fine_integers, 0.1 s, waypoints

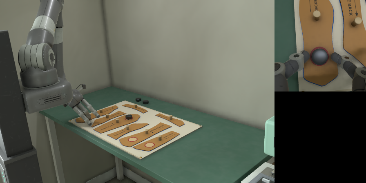R 359 289 27, 47 -3 -88, -5 -100 1, 48, tips 0 -37 176, 30 110 168, 0 35 178, -30 109 168. Base. Camera -289 -1217 660, 53 79 -31, 81 -58 -8
35878,28896,2703,30268,-646,7566,4803,0,-3663,17602,3034,11013,16809,0,3470,17805,-3034,10936,16847,0,0,0

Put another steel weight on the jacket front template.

35889,28927,2733,30288,-597,7510,4932,0,-3744,17594,3034,11852,16183,0,3560,17799,-3034,12433,15731,0,0,7
